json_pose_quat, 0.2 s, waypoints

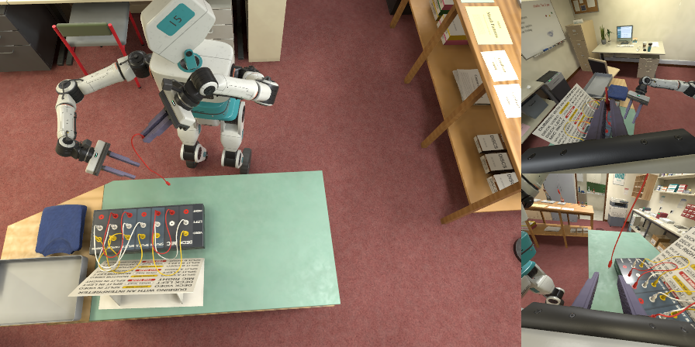R 514 -155 207, 4 87 -49, 100 -4 0, 44. L 521 3 564, 48 -67 -57, -81 -59 0, 11. Base. Camera 962 401 1507, -37 -3 -93, -15 99 2
{"right": {"position": [0.514, -0.155, 0.207], "rotation": [0.348, -0.623, -0.600, -0.363], "gripper": 0.044}, "left": {"position": [0.521, 0.003, 0.564], "rotation": [0.213, 0.789, -0.402, 0.414], "gripper": 0.011}, "base": [0.000, 0.000, 0.000]}

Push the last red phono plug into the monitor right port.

{"right": {"position": [0.487, -0.132, 0.207], "rotation": [0.368, -0.588, -0.634, -0.343]}, "left": {"position": [0.533, -0.004, 0.572], "rotation": [0.232, 0.767, -0.413, 0.433], "gripper": 0.000}}
